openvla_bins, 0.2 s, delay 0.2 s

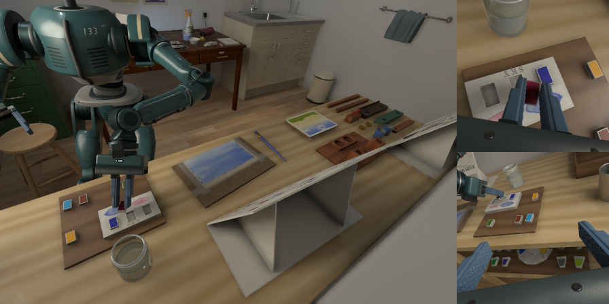R -592 -28 560, 69 71 -15, -67 55 -50, 110. L -268 128 540, -4 100 1, -100 -4 -8, 18. Base. Camera 531, 7 -75 -65

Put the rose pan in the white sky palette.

128 128 128 128 128 128 255 132 131 128 132 108 111 28 128 128 128
